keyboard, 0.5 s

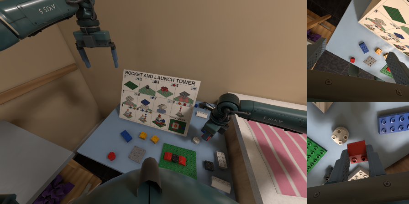R 261 452 264, 0 100 1, 77 -1 64, 30. L -222 173 440, -1 100 0, 100 1 3, 110. Base. Head -2 42. Camera 1315, 0 66 75, 100 0 0

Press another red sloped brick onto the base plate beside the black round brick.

R> a95 f1 s38 e34 x10
